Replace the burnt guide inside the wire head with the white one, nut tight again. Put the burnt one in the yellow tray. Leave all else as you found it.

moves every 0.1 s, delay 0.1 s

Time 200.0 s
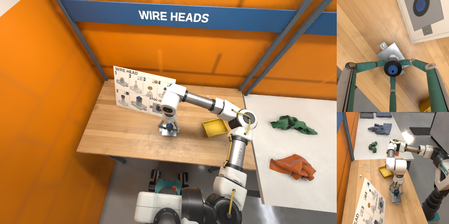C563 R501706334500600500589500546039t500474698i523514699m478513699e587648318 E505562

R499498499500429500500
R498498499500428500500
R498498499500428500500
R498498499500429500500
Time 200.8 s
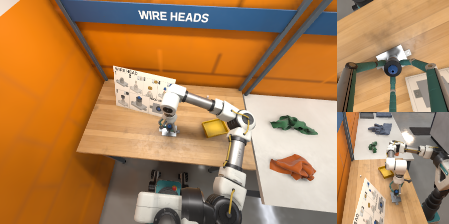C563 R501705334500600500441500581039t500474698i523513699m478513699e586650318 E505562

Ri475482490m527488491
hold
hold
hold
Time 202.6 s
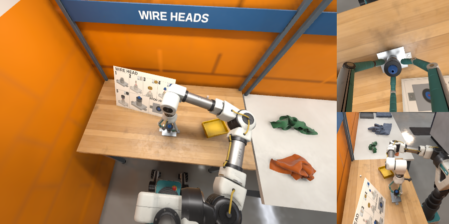C563 R501705334500600500444500583049t500469698i527515700m474516699e586650318 E505562

R499499499500571500500m498500500
R500499499500572500500
R499499499500572500500e504495498
R499499499500572500500
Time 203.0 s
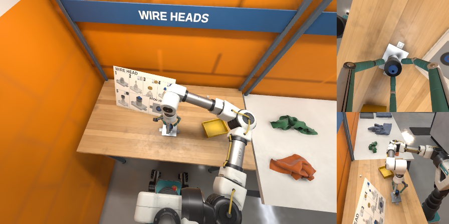C563 R501705334500600500527500596052t500468699i528516700m472516699e587649318 E505562

R499499499500572500500
R499499499500572500500
R499499500500572499500
R499499499500571499500
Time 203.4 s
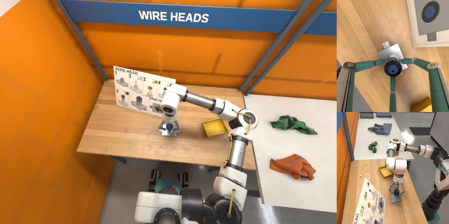C563 R501705334500600500591500542052t500468699i528516700m472516699e587647318 E505562

R499499499500571499500
R498499499500572500500e504494498
R499499499500572500500
R499499499500572500500
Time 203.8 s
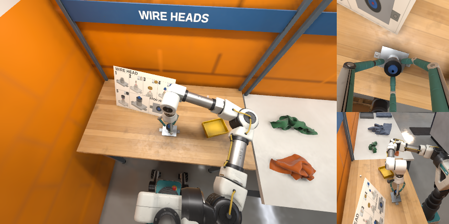C563 R501705334500600500591500458052t500468699i528516700m472516699e587646318 E505562

R499499499500572499500
R499499499500572499500
R499499499500572499500
R499499499500572500500
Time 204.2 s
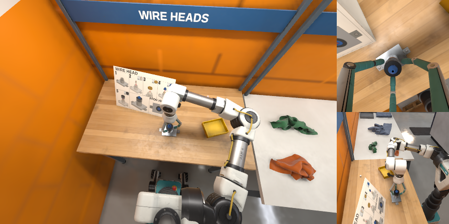C563 R501705334500600500527500404052t500468699i528516700m472516699e587644318 E505562

R499499499500572500500
R499499499500571500500e501492498
R498499499500571499500
R499499499500568499500
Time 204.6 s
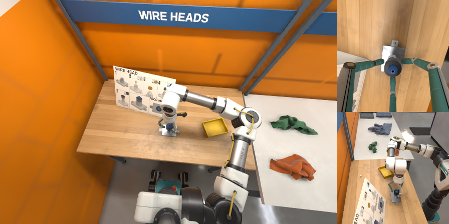C563 R501705334500600500444500417052t500468699i528516700m472516699e588642317 E505562

R499499499500548500500
R499499499500525500500
R499499499
Ri500501500
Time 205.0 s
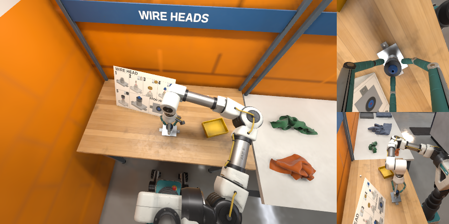C563 R501705334500600500410500457052t500468699i528516700m472516699e588639317 E505562

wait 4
R499500499
hold
hold
hold
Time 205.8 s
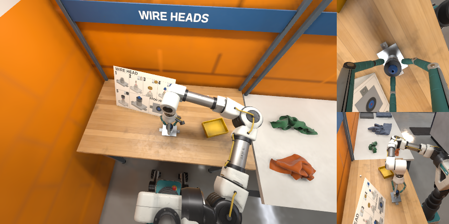C563 R501706334500600500410500457052t500468699i528517700m472516699e588640317 E505562

Rt500503500i498498500m502499500
Rt500505500i496497500m504497500
R499499499500499500500t500505500i496497500
R499499499500497500500t500505500i495498500m504497500
R499499499500490500500t500501500i495498500m501500500
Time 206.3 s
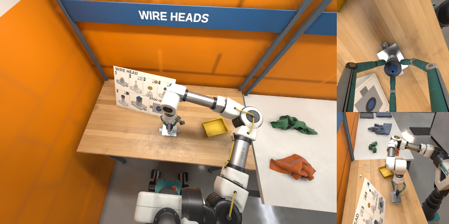C563 R501706334500600500410500456044t500472700i525514700m475514700e588640317 E505562

R499499499500480500500t500504499i495497499m505498499
R498499499500461500500t500512496i486491495m516492495
R498499500500445500500t500520494i478485491m525486491
R498499500500434500500t500521493i476483490m527485490
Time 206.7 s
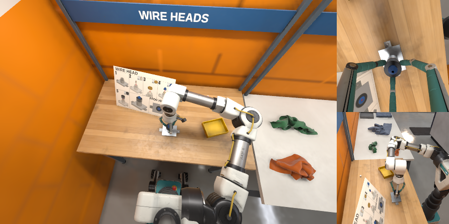C563 R501706334500600500427500431040t500474699i522514699m476514699e588641317 E505562

R498498499501430501500
R498498499501429501500t500520494
R498498499500429501500i475484490m525484490e501504500
R498498499500429500500
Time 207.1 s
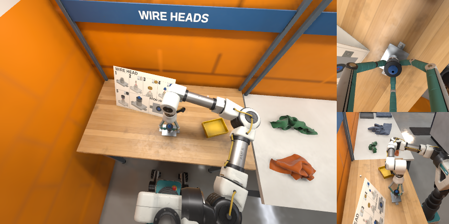C563 R501706334500600500502500400039t500474698i522513699m477514699e587643318 E505562

R498498499500429500500
R499498498501428500500
R499498498500429501500
R499498498500429501500
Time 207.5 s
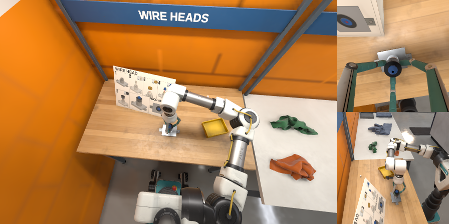C563 R501705334500600500577500436039t500474699i522513699m477514699e587644318 E505562

R499498498500429501500
R499498498500429500500
R499498498500429500500i476483491
R499498498500429500500e503502499
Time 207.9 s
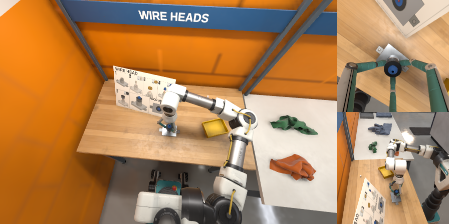C563 R501705334500600500599500516039t500474699i522513699m477514699e587647318 E505562

R499498499500429501500
R499498499500429501500
R499498499500429500500
R499498499500429500500
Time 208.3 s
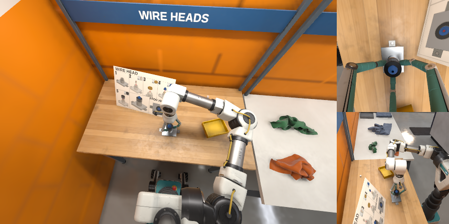C563 R501706334500600500553500585039t500474699i522513699m477514699e587648318 E505562

R499497499500428500500
R500497499500428500500m525483491
R500497499500429500500
R499497499500429500500
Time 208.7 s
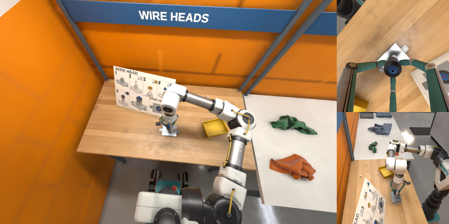C563 R501705334500600500469500595039t500474698i522513699m477514699e587649319 E505562

R499497499500433500500
R499497499500453500500
R499498499500476500500
hold
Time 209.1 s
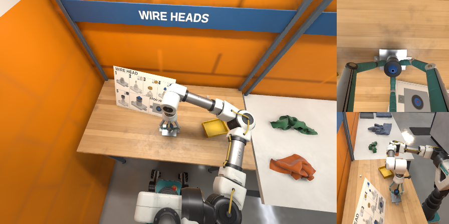C563 R501705334500600500415500553039t500474698i522513699m477514699e587651319 E505562

hold
hold
R498494499
R498489499
R498483499e501487499
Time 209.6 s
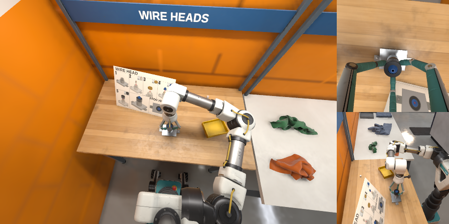C563 R501704334500600500413500550039t500474698i522513699m477514699e586651319 E505562

R499480499500501500500m525481490e502480498
R502476500500506500500e506473495
R505474502500514500500i476488491m525480490e507475494
R512478508500525500500
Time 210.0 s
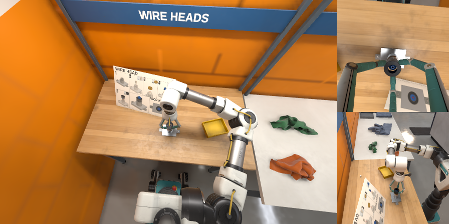C563 R501698334500600500414500552039t500474698i522510699m476514699e586644318 E505562

R519486512500535500500
R526495516500546500500
R529500517500554499500
R529506517500560499500i476489491m525480490
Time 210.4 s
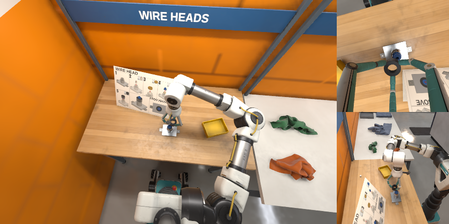C563 R507693338500600500440500580039t500474698i522511699m476514699e591640315 E505562

R528510517500562499500e522502488
R527515516500564500500e521503488
R526518515500564500500
R523524514500564499500
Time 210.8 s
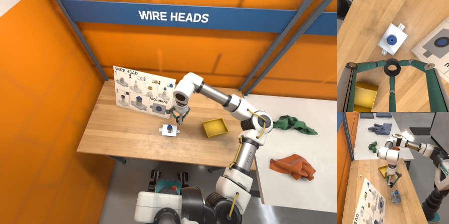C563 R518696345500600500509500600039t500474698i520512698m474513700e598640312 E505562

R521529513500562499500
R517535510501553499500
R513537507501542500500
R507536503501526500500t499519495i478488492m528482489
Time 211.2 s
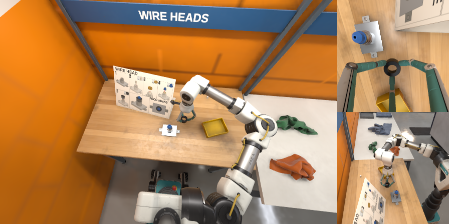C563 R525706350500600500574500567039t500474698i520512698m474513700e603644309 E505562

R503531501
R499523499
R499515498500500499500
R498507499
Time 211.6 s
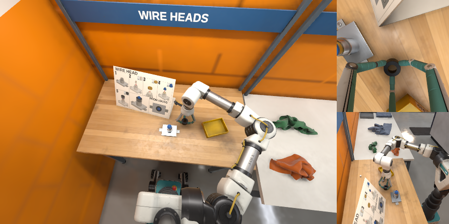C563 R527718351500600500587500548039t500474699i520512698m474513700e605650308 E505562

R499505499
hold
Rt499519495i478489493
hold
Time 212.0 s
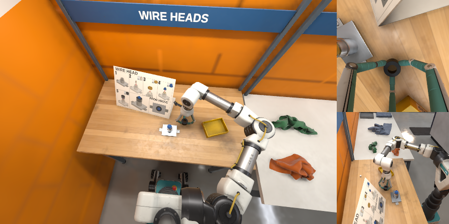C563 R527719351500600500587500549039t500474699i520512698m474513699e605650309 E505562

Rt499515496i484492495m521486493
Rt500505499i494497499m507495498
Rt500499500i501500500m500500501
R499503499t500499500i501500500m499500500
Rt500498500i502501500m499501500
Rt500498500m499501500
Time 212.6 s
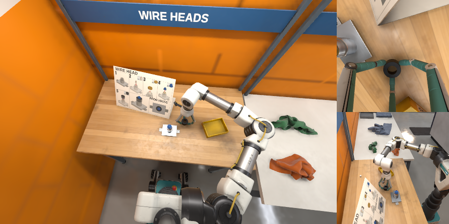C563 R527720351500600500587500549044t500472699i522512699m472514700e605651308 E505562

R499497498t500497500i503502500m498501500
R499493499t500498500
R499488499t500498500i504503500m500501500
R498479499
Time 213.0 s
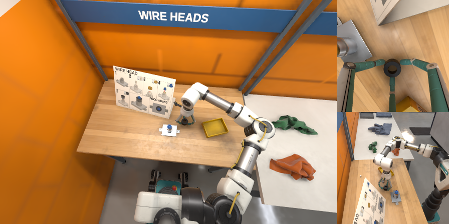C563 R527719351500600500587500549049t500469699i525514699m470515700e605651308 E505562

R497471498t500498501i503502501m501501500e500485499
R493461496500500500500e498481500
R488454492e494478502
R479451487e488476505
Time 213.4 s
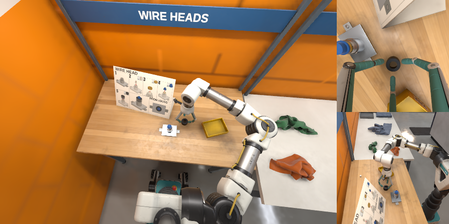C563 R526709350500600500587500549054t500467700i529517700m471516700e604646308 E505562

R471452482
R461460476
R455470473
R455483472
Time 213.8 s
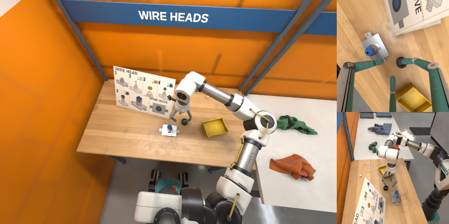C563 R516694344500600500587500549054t500467700i529517700m471516700e598637311 E505562

R458495474
R468507479
R477515485
R487522491
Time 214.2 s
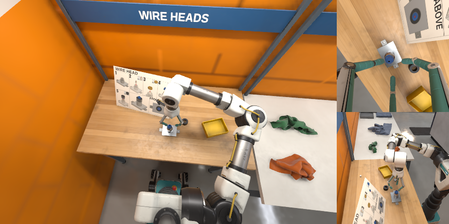C563 R503693336500600500587500549054t500467700i529517700m471516700e589634316 E505562

R494525496
R498523498
R500517499
R499509499
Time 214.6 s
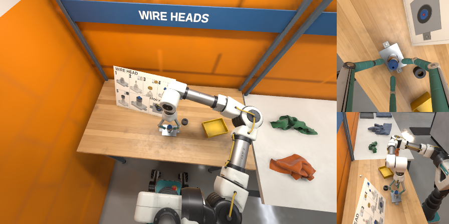C563 R501701334500600500587500549054t500467700i529517700m471516700e587638317 E505562

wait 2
R499499499
hold
Rt500503500i497498500m503499500
Rt500505500i495497500m504498500
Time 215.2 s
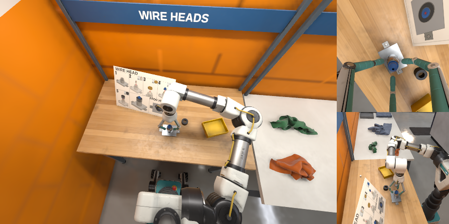C563 R501703334500600500587500549053t500467700i529517700m471516700e588640317 E505562

Rt500505500m504497500
Rt500505500i495497500m504497500
Rt500505500i495497500m504497500
Rt500505500i495497500m504498500
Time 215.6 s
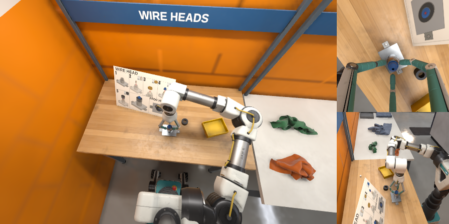C563 R501703334500600500587500549040t500474700i522513700m477513699e588640317 E505562

Rt500505500i495497500m504498500
Rt500505500i495497500m504498500
Rt500505500i495497500m504498500
Rt500505500i495497500m504498500
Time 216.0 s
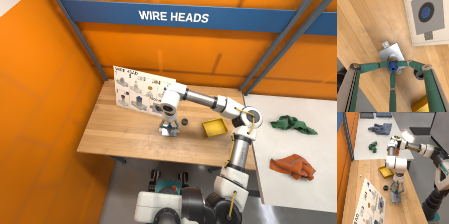C563 R501703334500600500587500549026t500481700i516509700m482510699e588640317 E505562

Rt500505500i495497500m504498500
Rt500501500i500499500m504498500
Rt500504499i495497498m504498499
Rt500509497i488493495m510494496
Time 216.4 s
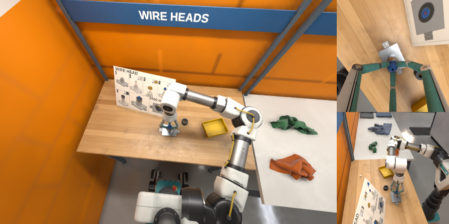C563 R501703334500600500587500549021t500483700i514508700m485509700e588640317 E505562

Rt500511496i485492494m512493495
Ri487492495
hold
Ri488491495
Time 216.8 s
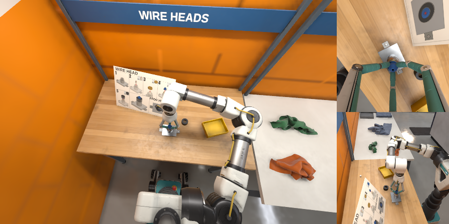C563 R501703334500600500587500549019t500485699i513508699m485508699e588640317 E505562

hold
hold
R499495499
R499490499
